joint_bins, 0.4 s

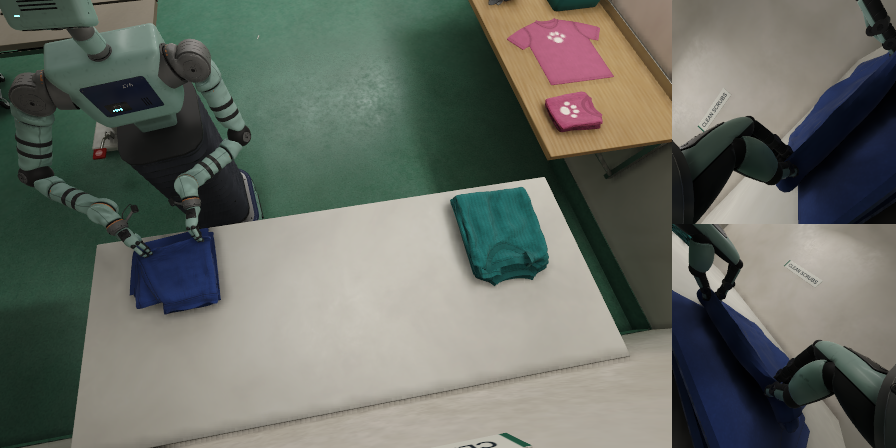R joints 20 42 -43 109 3 -37 61, 489 -127 67, 46 23 -86, 77 37 52, 0, tips 18 28 105, 18 42 106, 3 39 105. L joints 16 14 -44 103 -24 -68 83, 486 57 67, 58 0 -82, -82 1 -58, 1, tips 10 -29 105, 18 -42 106, 3 -44 107. Torso joints 300. Base. Camera 995 431 1147, -36 11 -93, 29 96 0

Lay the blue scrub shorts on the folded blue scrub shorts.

107 123 133 137 111 128 129 0 128 128 128 128 128 128 128 128 128 118 132 118 133 116 127 139 0 128 128 128 128 128 128 128 128 128 128 128 128 128
